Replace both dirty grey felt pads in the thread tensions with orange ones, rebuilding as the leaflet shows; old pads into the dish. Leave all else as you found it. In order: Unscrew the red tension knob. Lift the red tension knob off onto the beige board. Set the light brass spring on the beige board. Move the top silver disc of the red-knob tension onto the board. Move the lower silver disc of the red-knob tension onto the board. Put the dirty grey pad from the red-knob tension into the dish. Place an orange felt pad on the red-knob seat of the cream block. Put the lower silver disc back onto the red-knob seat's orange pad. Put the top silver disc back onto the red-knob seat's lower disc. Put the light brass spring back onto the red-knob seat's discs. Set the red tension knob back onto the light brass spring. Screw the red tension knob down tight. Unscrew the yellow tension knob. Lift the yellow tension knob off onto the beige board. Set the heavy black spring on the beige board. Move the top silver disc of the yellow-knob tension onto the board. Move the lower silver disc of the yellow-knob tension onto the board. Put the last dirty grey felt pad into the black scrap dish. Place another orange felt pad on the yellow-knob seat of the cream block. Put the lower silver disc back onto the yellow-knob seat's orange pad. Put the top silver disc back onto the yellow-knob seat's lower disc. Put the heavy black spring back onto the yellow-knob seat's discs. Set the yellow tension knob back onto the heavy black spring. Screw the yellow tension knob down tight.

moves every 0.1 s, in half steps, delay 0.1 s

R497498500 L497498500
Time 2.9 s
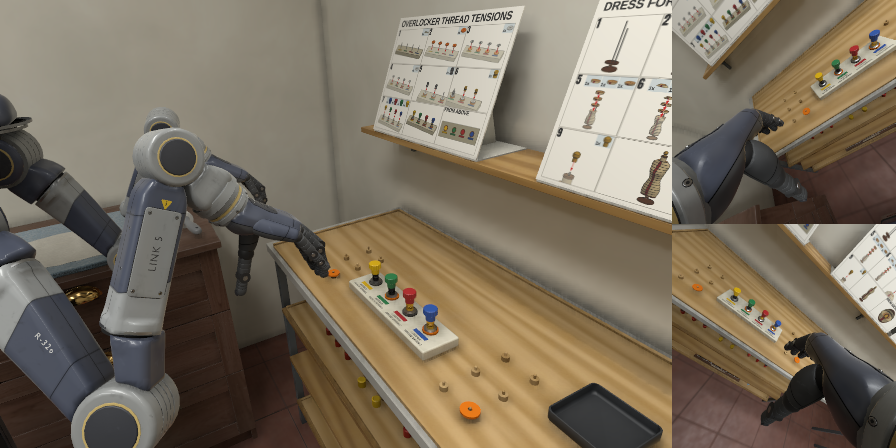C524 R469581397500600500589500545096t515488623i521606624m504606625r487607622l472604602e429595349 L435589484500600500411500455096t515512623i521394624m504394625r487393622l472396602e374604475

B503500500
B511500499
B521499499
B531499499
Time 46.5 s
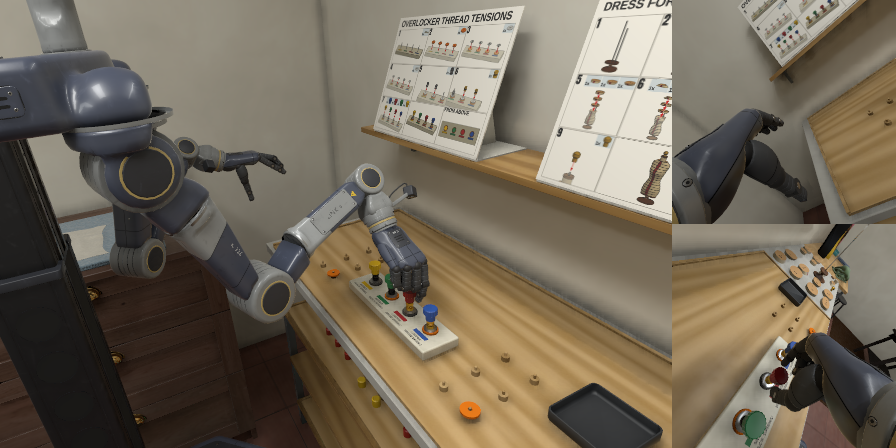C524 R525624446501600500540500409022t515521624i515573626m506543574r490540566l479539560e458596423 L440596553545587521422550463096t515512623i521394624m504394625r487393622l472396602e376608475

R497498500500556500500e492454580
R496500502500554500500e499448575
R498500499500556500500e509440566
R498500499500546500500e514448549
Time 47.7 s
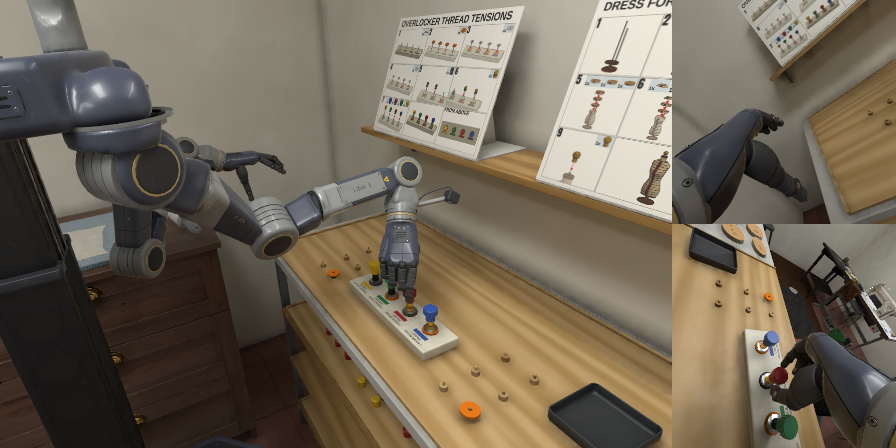C524 R525624447500600500483500402017t515524624i515568625m506543574r490540566l479539560e458581443 L440596553545587521422550463096t515512623i521394624m504394625r487393622l472396602e376608475

Ri500496500e493496508
R498498499500496500500t499500500i500495500
R498498499500496500500t500504499i501495499l500500499e493496508
R498500499500496500500t501511498i502489497m500500497r500500497l500500498e492494509
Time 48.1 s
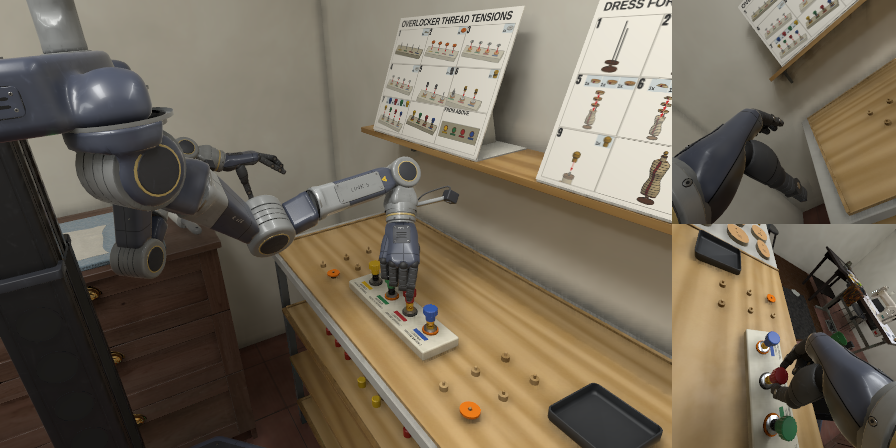C524 R525624447500600500486500401014t515525624i515566626m506543574r490540566l479539560e456581444 L440596553545587521422550463096t515512623i521394624m504394625r487393622l472396602e376608475

R498500499500490500500t501517495i502484494l501500497e489500504
R498498499500478500500i502484495m500500497r500500497
R498498499500460500500t501517495i503483494m500500497r500500497l501500497
R498498499500436500500i503483495m500500497r500500497
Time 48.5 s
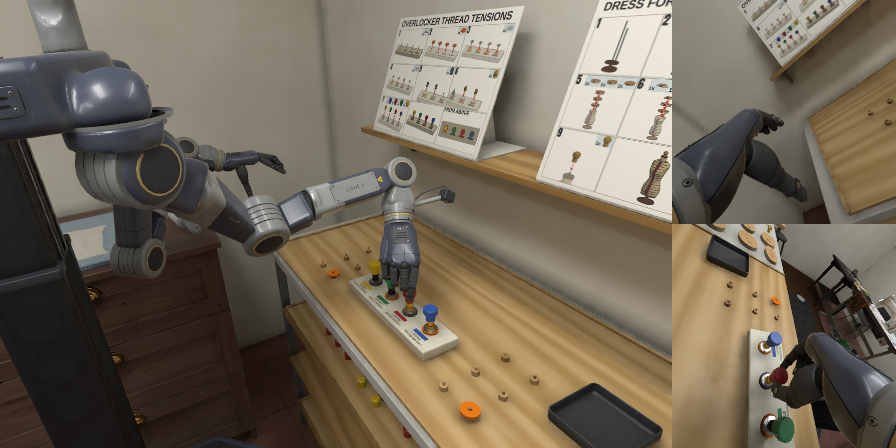C524 R525624447499600500499500400012t516527624i515565625m507544571r490540563l480539557e452584443 L440596553545587521422550463096t515512623i521394624m504394625r487393622l472396602e376608475

R498498499501416498500m500500497r500500497l500500497
R498500499501402498500m500500497r500500497
R498500499500394500500
R498500499500392500500m500500497r499501498l500501498
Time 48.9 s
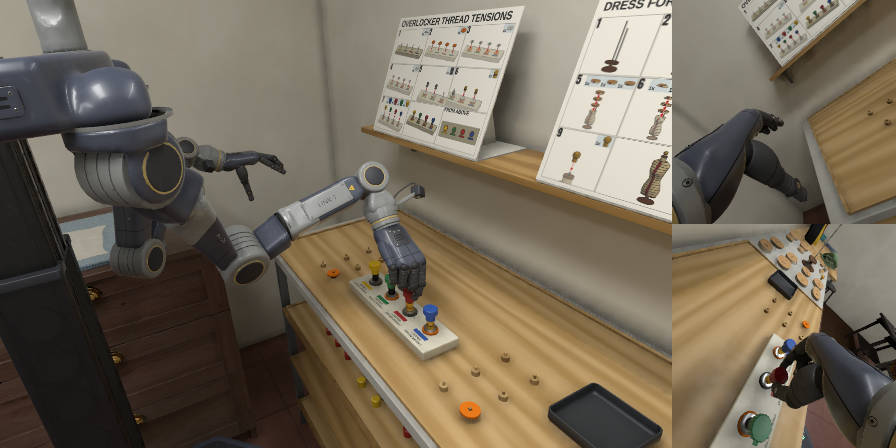C524 R525624447500600500562500421012t516528624i515565625m507544567r491540559l479539554e440598431 L440596553545587521422550463096t515512623i521394624m504394625r487393622l472396602e376608475

R498500499500392500500
R498500499500392500500m500500497r500501498
R498500499500394500500
R497500497500396500500m500501498r500501499l500501499
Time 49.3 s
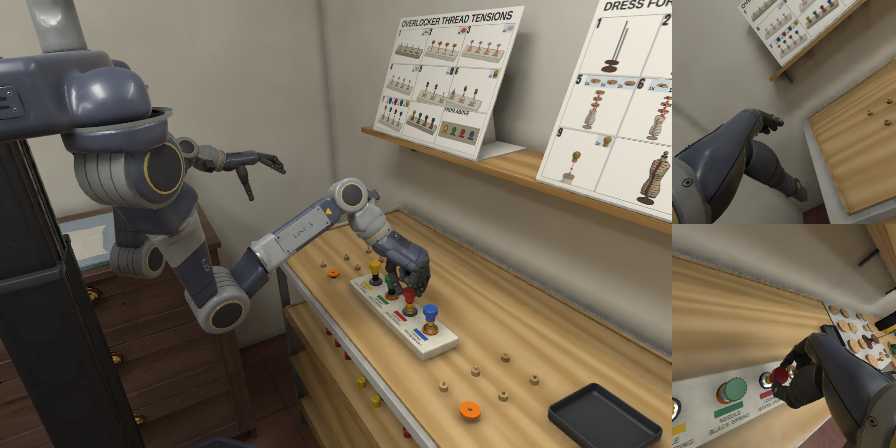C524 R525624446500600500598500482012t516528624i515565625m507544565r490541557l479540552e435605417 L440596553545587521422550463096t515512623i521394624m504394625r487393622l472396602e376608475

R497500497502398501500
R497500497502398501500
R496500499502396501500t501515496r499502499l500501499
R496502499502394501500
